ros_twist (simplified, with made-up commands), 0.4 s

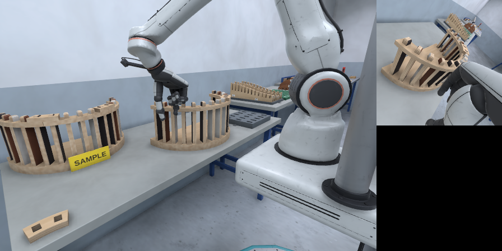R 540 122 200, -1 -1 -100, 22 -98 1, 40, tips 21 24 177, 21 109 178, 9 62 105, -14 58 93, -31 56 84. Base. Camera -71 610 402, 68 -66 -31, -70 -71 -2

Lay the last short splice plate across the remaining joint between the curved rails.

twist: {linear: {x: -0.011, y: 0.223, z: -0.085}, angular: {x: 0.00, y: 0.00, z: 0.62}}
gripper: {position: 0.040}
thumb: {thumb_x: 0.000, thumb_y: 0.000, thumb_z: 0.000}
index: {index_x: 0.000, index_y: 0.000, index_z: 0.000}
middle: {middle_x: 0.000, middle_y: 0.000, middle_z: 0.000}
ring: {ring_x: 0.000, ring_y: 0.000, ring_z: 0.000}
little: {little_x: 0.000, little_y: 0.000, little_z: 0.000}
cmd_vel: {linear: {x: 0.000, y: 0.000}, angular: {z: 0.000}}
